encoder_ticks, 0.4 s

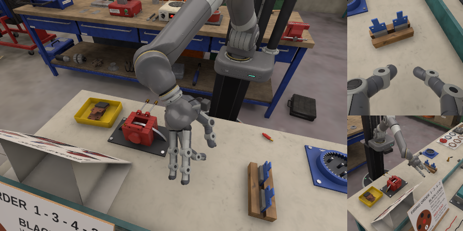R joints 12 40 -6 77 21 88 -44, 722 -3 160, 14 64 -76, 96 -27 -5, 29, tips 0 -27 176, 30 125 157, 0 25 178, -30 122 159. Torso joints 732. Base. Camera 1037 27 610, -64 -27 -72, -38 92 0
2185,2504,1976,2920,2288,3053,1546,29,0,-27,176,30,125,157,0,25,178,-30,122,159,732,0,0,2048

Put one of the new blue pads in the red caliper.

2146,2573,2048,2845,2281,3078,1487,29,0,-27,176,30,125,157,0,25,177,-30,125,156,732,0,0,2048
